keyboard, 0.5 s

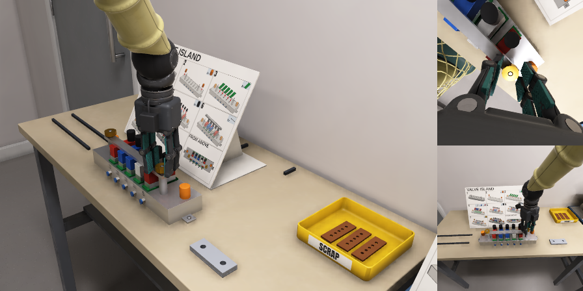R -121 455 822, 0 100 0, 94 0 -35, 35. Camera 570, 0 45 89, 100 0 0

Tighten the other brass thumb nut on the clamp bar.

> d1 r1 q59
